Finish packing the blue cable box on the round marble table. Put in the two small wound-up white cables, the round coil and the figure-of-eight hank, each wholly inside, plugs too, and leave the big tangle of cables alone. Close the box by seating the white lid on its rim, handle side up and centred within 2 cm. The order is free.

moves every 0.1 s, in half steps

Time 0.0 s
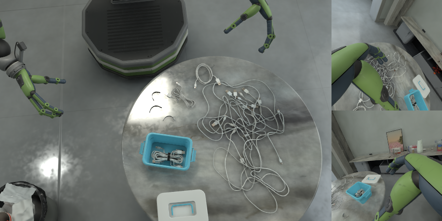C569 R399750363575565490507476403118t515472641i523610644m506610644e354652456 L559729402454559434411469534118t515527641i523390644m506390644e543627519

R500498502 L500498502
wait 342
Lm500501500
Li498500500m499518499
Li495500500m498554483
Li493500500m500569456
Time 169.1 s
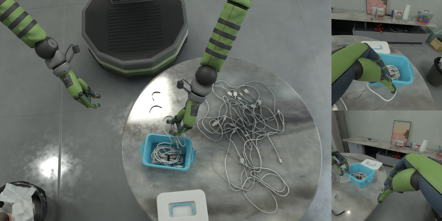C569 R426769367550586488516477404011t517523647i515564644m506534582e339669451 L495792347439579490483500599012t516480647i515437644m506467580e557697452

hold
hold
hold
hold
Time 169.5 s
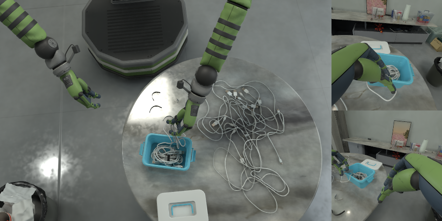C569 R426769367550586488516477404011t517523647i515564644m506534582e339669451 L495792347439579490483500599012t516480647i515437644m506467580e557697452

hold
hold
hold
hold
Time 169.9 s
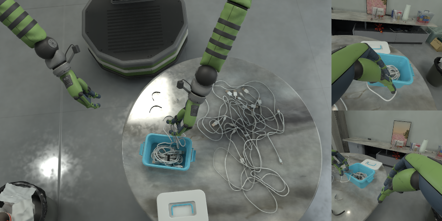C569 R426769367550586488516477404011t517523647i515564644m506534582e339669451 L495792347439579490483500599012t516480647i515437644m506467580e557697452

hold
hold
hold
hold
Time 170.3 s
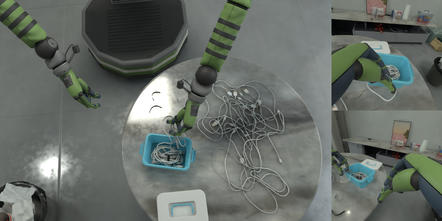C569 R426769367550586488516477404011t517523647i515564644m506534582e339669451 L495792347439579490483500599012t516480647i515437644m506467580e557697452

hold
hold
hold
hold
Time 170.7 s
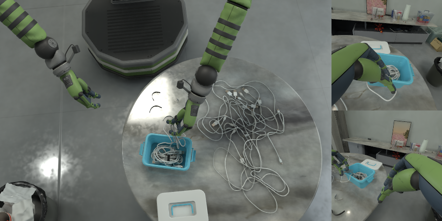C569 R426769367550586488516477404011t517523647i515564644m506534582e339669451 L495792347439579490483500599012t516480647i515437644m506467580e557697452

hold
hold
hold
hold
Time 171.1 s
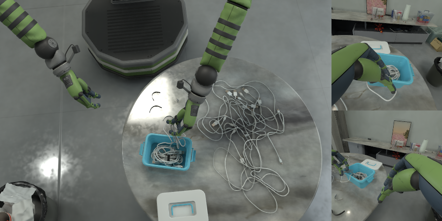C569 R426769367550586488516477404011t517523647i515564644m506534582e339669451 L495792347439579490483500599012t516480647i515437644m506467580e557697452

hold
hold
hold
hold
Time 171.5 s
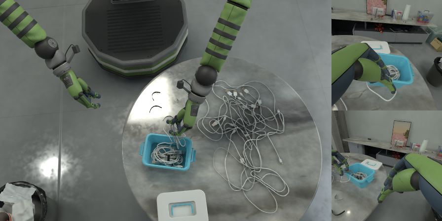C569 R426769367550586488516477404011t517523647i515564644m506534582e339669451 L495792347439579490483500599012t516480647i515437644m506467580e557697452

hold
hold
hold
hold
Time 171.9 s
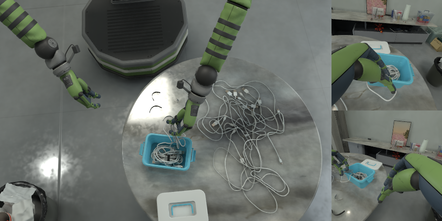C569 R426769367550586488516477404011t517523647i515564644m506534582e339669451 L495792347439579490483500599012t516480647i515437644m506467580e557697452

hold
hold
hold
hold
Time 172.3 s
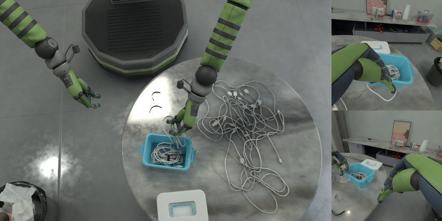C569 R426769367550586488516477404011t517523647i515564644m506534582e339669451 L495792347439579490483500599012t516480647i515437644m506467580e557697452

L500484498
L500470496
L500456494
L500450496
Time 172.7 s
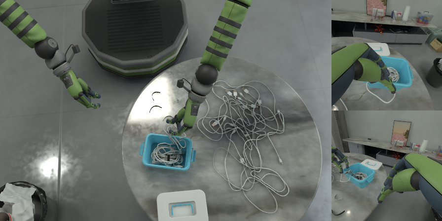C569 R426769367550586488516477404011t517523647i515564644m506534582e339669451 L495788347439579490483500599012t516480647i515437644m506467580e557696453

L512442500498502498500
L530438508494504496500
R506500502500504498500 L560444525492506494500e555482547
R512502502500510498500 L589454541488508492500e577492565
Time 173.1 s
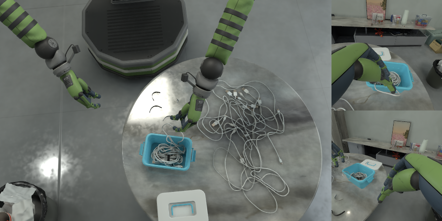C569 R427769367551585488515477404011t517523647i515564644m506534582e339669450 L501779348441580489485503599012t516480647i515437644m506467580e561692457

R522506502500518496500 L609464554486510490500e597510583
R530510500500524494500 L619468558484512488500t499501499m500499501e609536594
R538514499500534494500 L623470562484512486500e613556604
R546518499502540492500 L625470562484512486500e608566610
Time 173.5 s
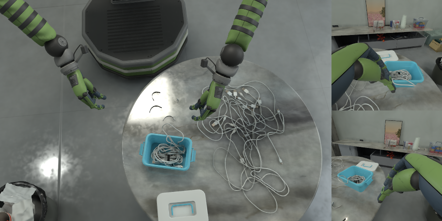C569 R432771367551584481501477403011t517523647i515564644m506534582e345668448 L519775357446583485492512599010t516477647i515437644m506467581e577694471

R552520499502546492500 L625470562484512488500t499503499m500499501e600584613
R554522499502548490500 L621470558486512488500e586592609
R556524501502550490500 L607474552488510490500e569596599
R556524501502550490500 L591478545488508490500m500499501
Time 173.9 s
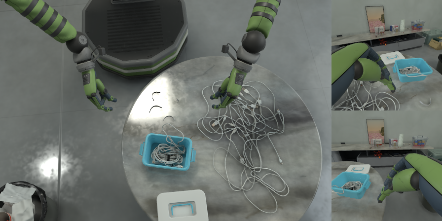C569 R440774365550581469475479406011t517523647i515564644m506534582e358669442 L538771366450585482499520598010t516477647i515437644m506467581e591706488

R556524501502552492500 L567484535492506494500
R556524499502552492500 L546488525494504496500m500499502e521542542
R558524499502552492500 L526492514e510528522
R558524501502550490500 L512494508e504518508
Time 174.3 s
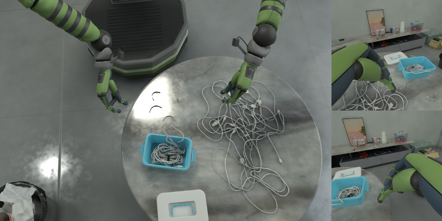C569 R449778364543579457448482416011t517523647i515564644m506534582e372674436 L546769369452585480501523597010t516477647i515437644m506467582e596714496

R558522501502550490500 Lt499504498
R558522499502550490500
R560520499502550490500e592558475
R560522499502550490500 Lt499506498
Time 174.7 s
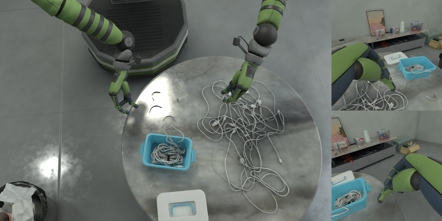C569 R458782363534577447427487433011t517523647i515564644m506534582e387681432 L546769369452585480501523597008t517475646i515437644m506466582e596714497

R560522499502550490500
R560522499502550490500
R562522499502550490500
R562522499502550490500
